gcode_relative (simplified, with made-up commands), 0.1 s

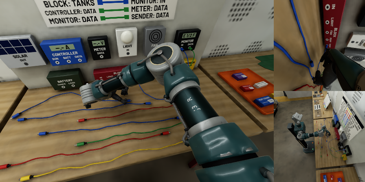R 567 -61 36, -16 -76 -63, 98 -20 -1, 19, tips 17 23 106, 17 70 108, 7 44 74, -10 40 66, -21 39 60. Base. Head -12 45. Camera 134 -18 521, 69 -15 -71, -21 -98 0

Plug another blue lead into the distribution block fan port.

G91 G1 X-1.2 Y-0.5 Z-9.5 A0.0 B0.0 C0.0 S19.6
